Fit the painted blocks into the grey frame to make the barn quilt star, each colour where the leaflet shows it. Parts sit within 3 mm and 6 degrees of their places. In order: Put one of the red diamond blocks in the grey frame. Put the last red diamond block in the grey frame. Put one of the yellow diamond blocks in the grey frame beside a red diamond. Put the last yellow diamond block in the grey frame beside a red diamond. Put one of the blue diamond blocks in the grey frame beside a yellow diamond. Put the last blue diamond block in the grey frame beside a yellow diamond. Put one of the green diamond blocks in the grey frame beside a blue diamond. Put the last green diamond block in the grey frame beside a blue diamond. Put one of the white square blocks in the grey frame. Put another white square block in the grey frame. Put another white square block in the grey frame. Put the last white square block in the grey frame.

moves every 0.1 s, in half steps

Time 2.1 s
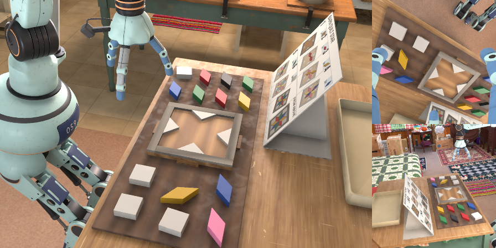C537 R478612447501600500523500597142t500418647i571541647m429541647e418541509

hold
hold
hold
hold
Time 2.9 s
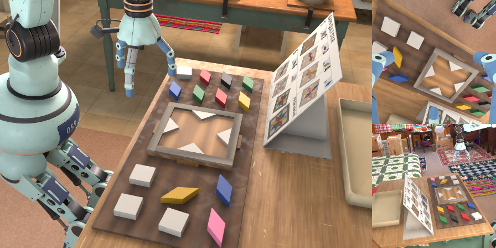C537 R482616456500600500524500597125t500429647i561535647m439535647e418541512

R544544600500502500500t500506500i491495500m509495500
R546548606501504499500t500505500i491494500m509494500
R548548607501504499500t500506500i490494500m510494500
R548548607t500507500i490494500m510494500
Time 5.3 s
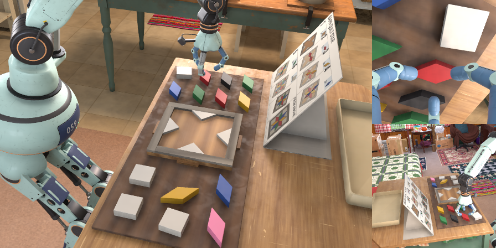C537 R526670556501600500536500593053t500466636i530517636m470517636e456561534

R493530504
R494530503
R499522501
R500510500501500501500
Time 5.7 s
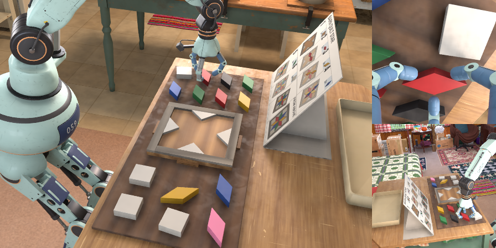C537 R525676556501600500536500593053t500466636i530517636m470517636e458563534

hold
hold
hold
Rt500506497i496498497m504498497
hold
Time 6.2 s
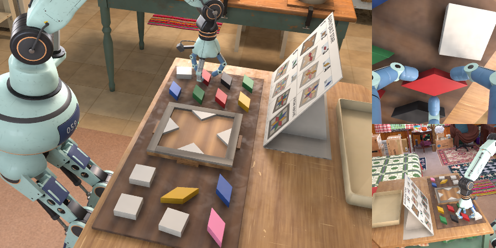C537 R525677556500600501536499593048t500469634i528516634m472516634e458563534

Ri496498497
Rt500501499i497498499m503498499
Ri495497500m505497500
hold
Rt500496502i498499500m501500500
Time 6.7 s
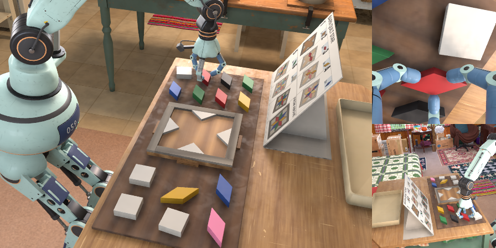C537 R525676557500600501536499593041t500470633i524514634m476514633e458563534

Rt500499500i497499498m503499498
Rt500502499i494497496m506497496
Rt500504498i493497496m507496496
hold
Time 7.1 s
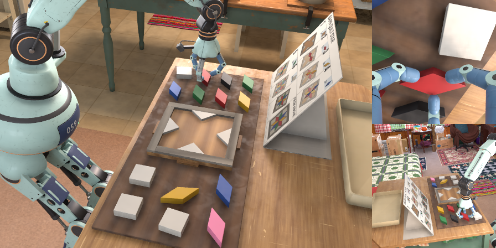C537 R525677556500600501536499593041t500469633i524513632m476514632e458563534

hold
R500488500i494498497
R500466500
R497450479
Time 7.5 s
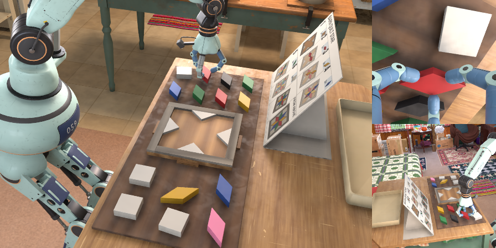C537 R525672556500600501536499593041t500469633i523513632m476514632e457562534

R490446444
R485458411
R482478387
R480494378
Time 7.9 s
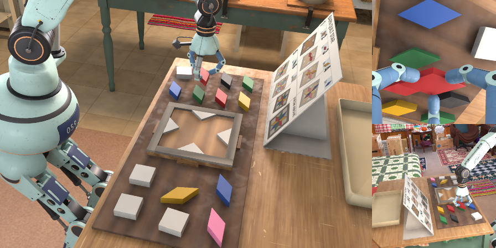C537 R522665535501600501536499593041t500469633i523512632m476513632e450556526

R480498376
R479500374
R479500377
R478504380
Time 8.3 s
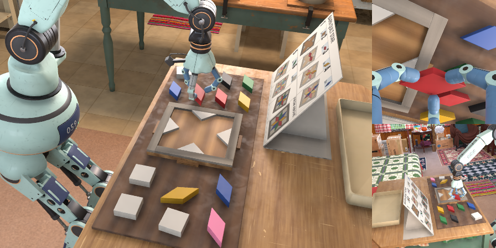C537 R518664511501600501536499593041t500469633i523512632m476513632e446553516

R482508387
R486518413
R493528447
R497526476
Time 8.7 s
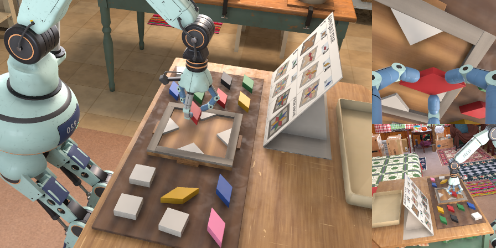C537 R515669491500600501536499593041t500469633i523512632m476513632e447555509

R499512493i494499497
hold
hold
hold
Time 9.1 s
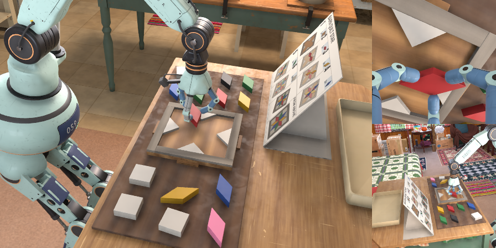C537 R515670491500600500536499593041t500469633i523512632m476513632e447555509

R500506500497496497500
R500512497497492494500i494500498
R500516500
R500518500
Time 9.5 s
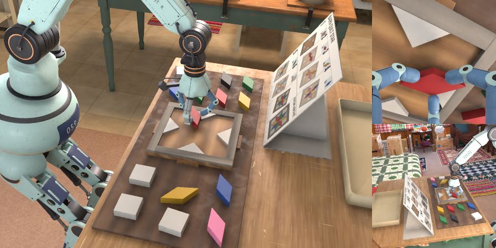C537 R515673491503600499532500595041t500469633i523513632m475514633e447555509

R500512500
hold
R500500500
hold
Rt500503499i496500499m506497497
Rt500501500i499500500m502499499
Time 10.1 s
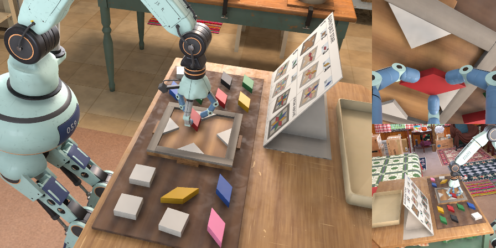C537 R515674491503600499533500595041t500469633i523513632m475514633e448556509

R500498500t500499501i501501500m499500500
Rt500496504i503502500m497502500
Ri504502500m496502501
Rt500498502i506503503m495503503
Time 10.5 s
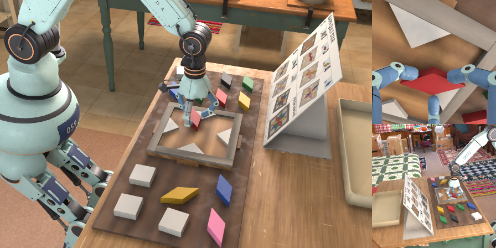C537 R515673491503600499533500595047t500466637i526515632m473515633e448556509

Rt500500498
hold
hold
R500498500
R501492501
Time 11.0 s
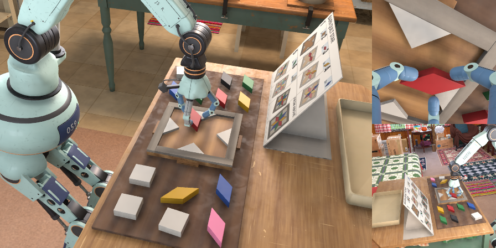C537 R515673491503600499533500595052t500467634i529517635m470517635e448556509

R504478507
R510468518
R532472544
R551484572500502503500
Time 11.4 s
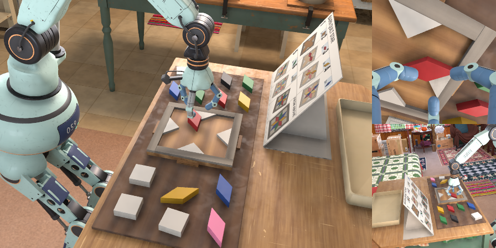C537 R518668495503600499533500595052t500466634i529517635m470517635e447555511

R563494591
R567500596501502501500
R562506590
R552512579503504500500
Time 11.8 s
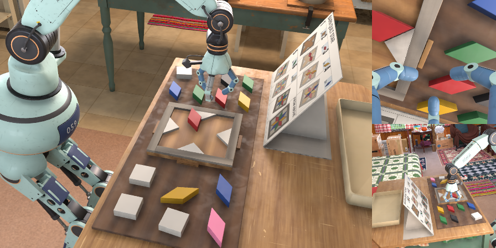C537 R530667514501600499534500594052t500467634i529517635m470517635e456561518

R535522554
R521528530
R509518510500500500500
hold
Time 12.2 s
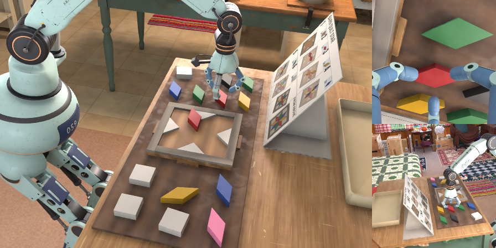C537 R537672524500600500536500593052t500467634i529517635m470517636e462566521

hold
hold
R499512501
R500522503
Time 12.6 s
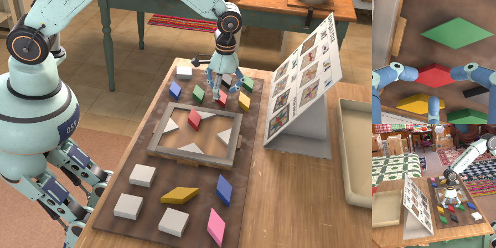C537 R537673524501600500536500593052t500467634i529517635m470517636e462566521

R501524501
R500518500
R499510499
hold
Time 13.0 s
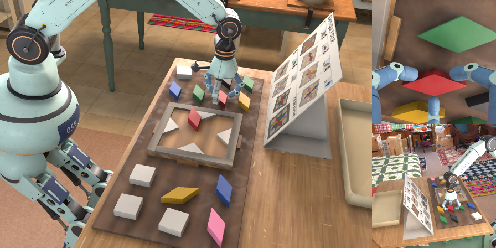C537 R537677524501600500536500593052t500467634i529517635m470517636e463568521

hold
hold
Rt500506498i496498497m505498497
hold
Ri496498498
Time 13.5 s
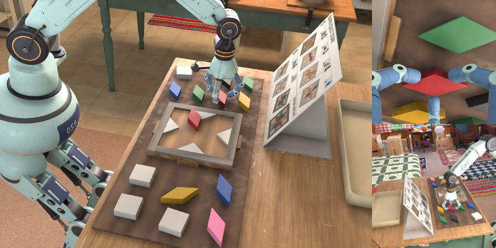C537 R537677524501600500536500593043t500472633i526515633m474515633e463568521

Rt500501499i495497499m503498499
Rt500499500i496498500m505497500
Rt500497501i496498500
Ri498499499m503499499
Rt500501500i495498497m505498497
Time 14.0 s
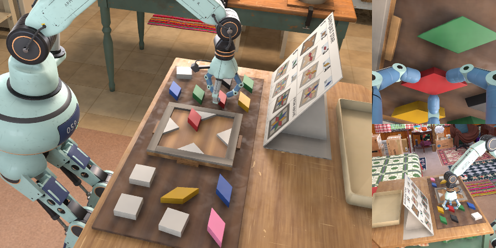C537 R537677524501600500535500593041t500470633i525513633m475513633e463568521

R500490500t500503499i493497496m506497496
R500470500
R495452483
R486444454
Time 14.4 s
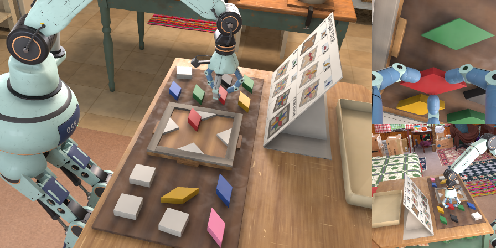C537 R537672524501600500535500594040t500470633i524512632m475513633e461565521

R476456422i495499498m507497497
R469478399
R465494389
R465498383
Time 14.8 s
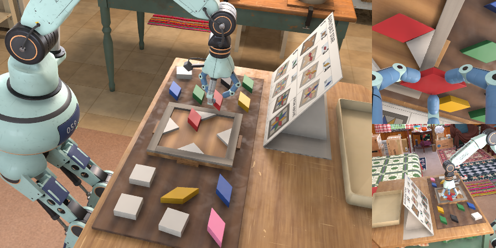C537 R530665502501600500536499593040t500470633i524512632m475513633e455560513

R465498383t500501499i497500499m505498497
R464500385i496500499m506498497
R465504392t500502499i495500498
R469510402t500501500i496501499m505498498
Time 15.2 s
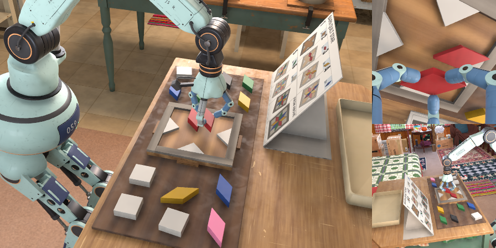C537 R523665477501600500535499594040t500470633i524512632m475513633e451560503

R477518424t500501499i496500498m506498497
R486528454i496501499m505498498
R493526480
R498512491t500501500
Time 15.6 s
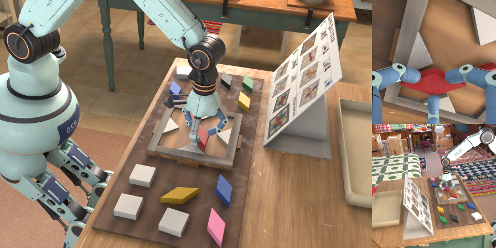C537 R519670465501600500535500593040t500470633i524512632m475513633e452562498

R499502499m506498497
Rm505498497
hold
hold
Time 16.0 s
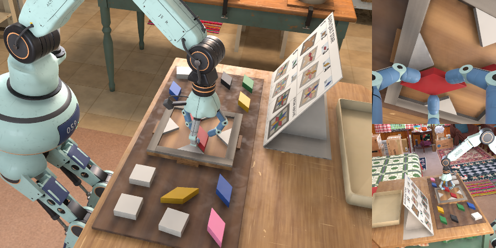C537 R519670465501600500535500593040t500470633i523513632m475513632e452562498

R501504501500496497500m506498497
R501510504499492496500t500502499i496499498m506497497
R500514503i495499498m507497497
R500516500
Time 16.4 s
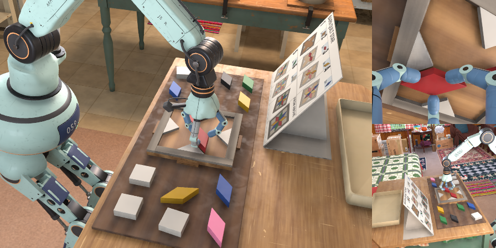C537 R519672465503600499532500595040t500470633i523513632m475513632e452562498

R500512500
hold
hold
hold
Rt500501500i497500499m504498499
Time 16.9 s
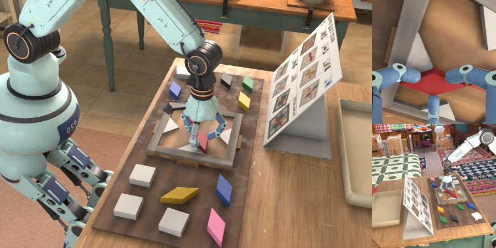C537 R519673466503600499532500595040t500470633i523513632m475513632e453563498

Rt500500501i499500500m501500500
Rt500498500i502501500m498501500
Rt500495501i504502500m496502501
Rt500495502i507504503m495503503
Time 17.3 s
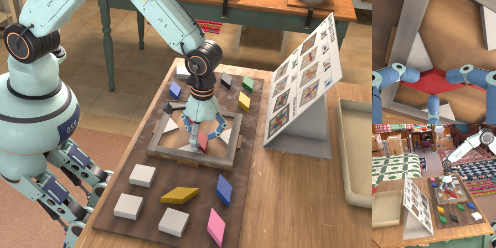C537 R519673466503600499532500595044t500468633i525513632m474514633e453563498

hold
Rm498502502
Ri501501501
R500498500
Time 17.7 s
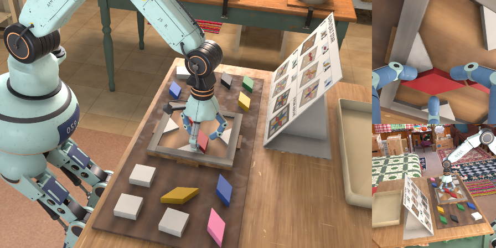C537 R519673466503600499532500595053t500465636i530517635m470517636e453563498

R500496500t500501500
R500488497500502500500
R499476496500506500500
R494472478500518500500
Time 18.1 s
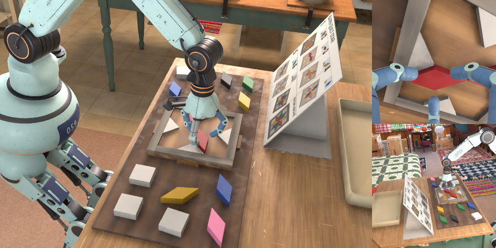C537 R519671465503600499534500594052t500466636i530517636m470517636e452562498

R486476454500534500500
R480484432501550499500
R476494417503560500500
R472498409501566501500
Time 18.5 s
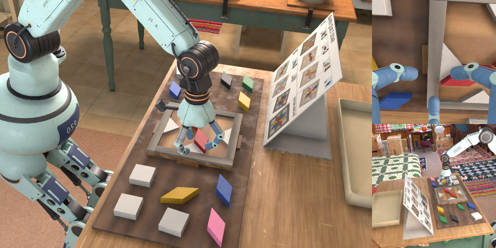C537 R514667449502600500569499572052t500466636i530517636m470517636e450562493

R471500408501570501500
R471500408500574500500
R471502408500574500500
R475506415501570501500
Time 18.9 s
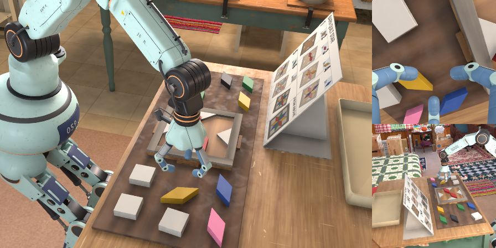C537 R508667428502600500597498524052t500466636i530517636m470517636e449567483

R480512429501562501500
R485520447499556501500
R492524470499546501500
R496518487500530500500
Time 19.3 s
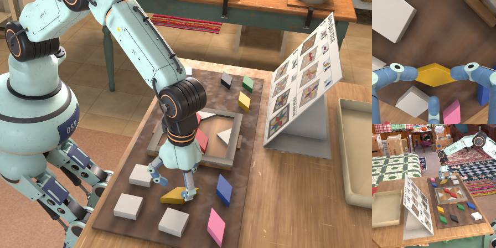C537 R505671419500600500599500485052t500466636i530517636m470517636e450573476

hold
R500502500
hold
hold
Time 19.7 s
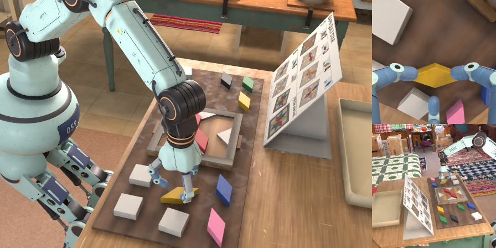C537 R505672418501600500598499483052t500466636i530517636m470517636e450574475

R501510501
R504520502
R503524500
R500520500
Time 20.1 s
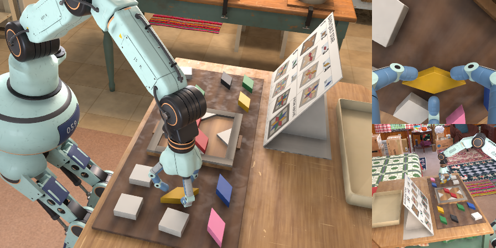C537 R506676418501600500599500483052t500466636i530517636m470517636e451575474

R500510500
hold
hold
Rt500503498i495498497m504498497
Rt500505497
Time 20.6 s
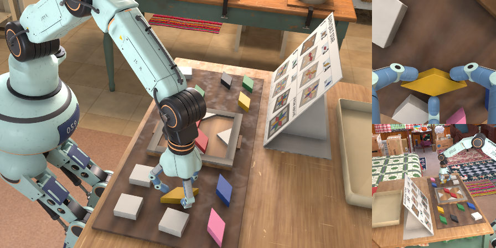C537 R506677418501600500599499483049t500468635i528516634m472516634e451576474

hold
Ri497498499m503498499
Ri495497500m505497500
hold
Rt500497501i499500500m501500500
R499502501499500501500t500499500i497499498m503498498
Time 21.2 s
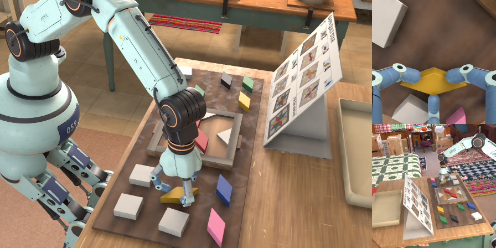C537 R506677418501600500599499483041t500470633i524513634m476514633e451576474

Rt500502499i494497496m506497496
Rt500504499i493496496m507496496
hold
Ri493498497m507497497
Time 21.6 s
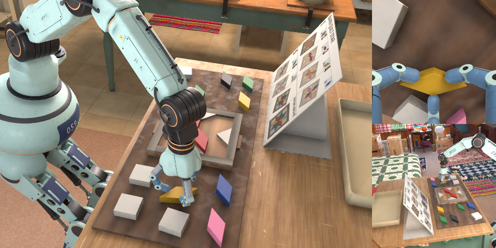C537 R506677419500600500599500483040t500470633i524512632m476513632e451576474

R501496499
R501476499500502500500
R504454507500506500500t500503498
R518446538500518500500
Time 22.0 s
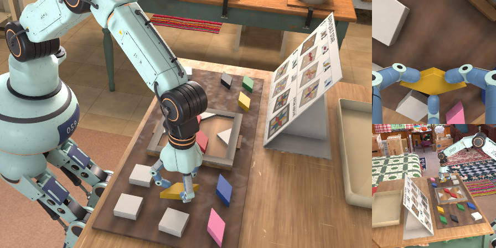C537 R506673418500600500598500482040t500470633i524512632m475513633e450573476

R536450573501532499500
R547470598500544500500
R553490611500554500500
R557498615501560499500
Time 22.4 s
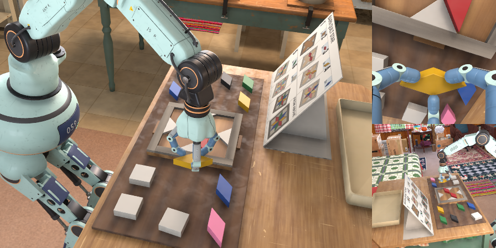C537 R514665436500600499590499456040t500470633i524512632m475514633e452567487

R557500615501562499500i493500497m507496496
R552502609501560499500
R547504600501556499500
R535512576501548499500
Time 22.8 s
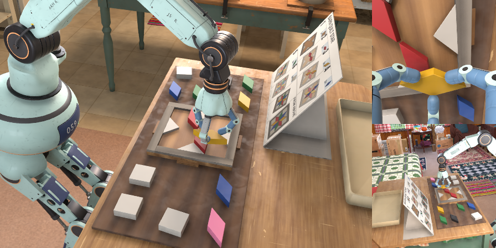C537 R527665463501600499557499418040t500470633i523513632m475513633e456566497

R522518545501538499500
R509514519501520499500
R503506506
Rt500502499i495500498m507497496
